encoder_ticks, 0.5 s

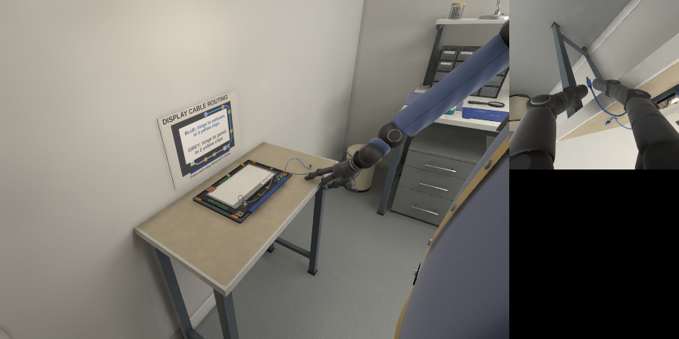R joints 70 79 -121 114 -3 -37 50, 619 -543 794, 60 -5 -80, 56 74 37, 48, tips 0 -22 176, 15 6 175, -15 91 177. Torso joints 839. Base. Camera 164 330 1468, 61 -59 -52, -72 -70 -5
2845,2945,670,3347,2012,1630,2612,48,0,-22,176,15,6,175,-15,91,177,839,0,0,2048

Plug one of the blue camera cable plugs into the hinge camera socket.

2844,2942,670,3345,2004,1625,2616,34,0,-22,176,15,6,175,-15,82,182,838,0,0,2048
